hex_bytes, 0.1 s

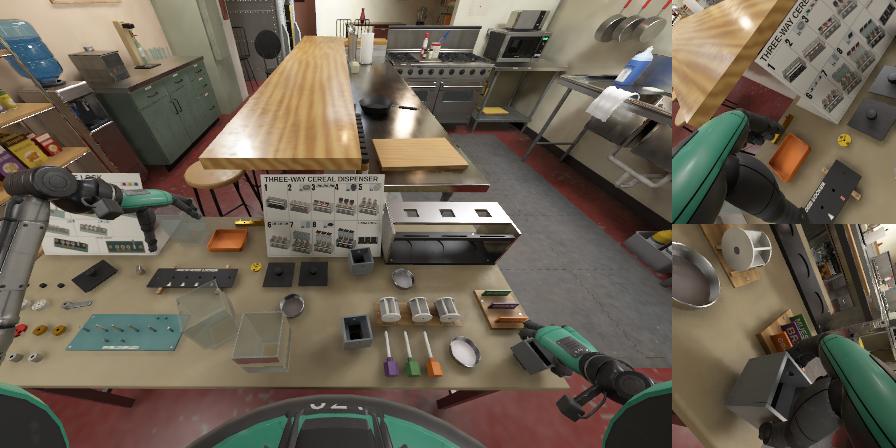R 505 615 165, 34 94 10, -26 0 96, 63, tips 15 7 125, 24 86 126, 6 86 125, -10 43 56, -22 42 51. L -387 393 370, -1 100 1, -43 0 -90, 96, tips 15 12 123, 21 -106 124, 4 -106 125, -13 -107 122, -28 -104 102. Base. Head 0 45. Camera 1484, 0 71 70, 100 0 0

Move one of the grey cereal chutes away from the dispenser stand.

8008018068008008003E98007C980080082C8007FF8347FF8047F9813800800800800800800800800800000800800800800800800800800800800800800800800800800800800800800
